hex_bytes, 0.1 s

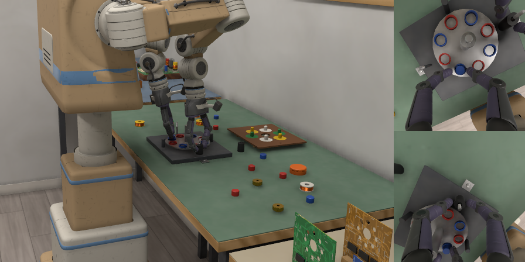R 24 503 1480, 11 99 -8, -60 0 -80, 26, tips 0 -21 146, 0 22 146. L -68 494 1583, 26 97 -1, -4 0 -100, 27, tips 0 22 146, 0 -21 146. Base. Camera 543, 1 30 96, 100 -3 0

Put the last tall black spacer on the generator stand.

8297D378280080A7D4BE38007EA8008008118007FD801814800800800DCA8007D98008008227FF800800800
